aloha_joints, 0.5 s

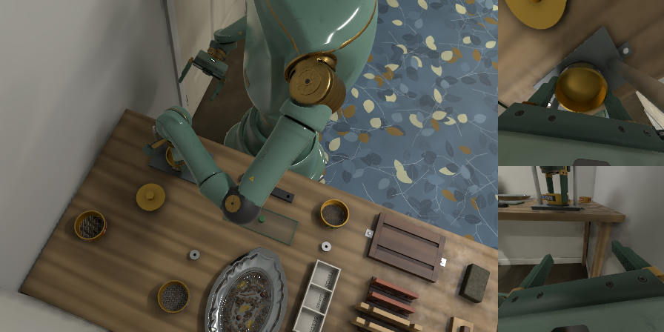R joints -26 13 -8 95 133 -51 52, 291 -110 768, 63 76 -13, 76 -59 26, 110. L joints 60 40 -82 112 -154 103 43, 389 158 838, 0 0 -100, 8 -100 0, 82. Torso joints 354. Base. Camera 388 727 2083, -14 -37 -92, -97 23 6
[1.047, 0.703, -1.432, 1.955, -2.680, 1.797, 0.756, 0.75, -0.454, 0.228, -0.142, 1.654, 2.319, -0.885, 0.916, 1.00, 0.354, 0.000, 0.000, 0.000]

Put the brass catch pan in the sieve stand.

[1.063, 0.705, -1.458, 1.951, -2.664, 1.771, 0.778, 0.66, -0.455, 0.229, -0.143, 1.658, 2.317, -0.883, 0.917, 1.00, 0.353, 0.000, 0.000, 0.000]
